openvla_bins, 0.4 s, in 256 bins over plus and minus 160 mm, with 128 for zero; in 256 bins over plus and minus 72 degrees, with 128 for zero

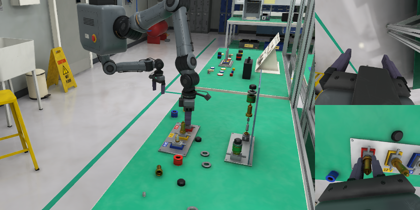R 146 76 1409, -1 92 39, -6 39 -92, 26. L 9 -111 2239, 0 92 39, 62 30 -72, 94. Base. Camera 1468, 0 -92 -39

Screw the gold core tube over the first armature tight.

128 128 128 128 205 160 0 128 128 128 128 128 128 255 128 128 128
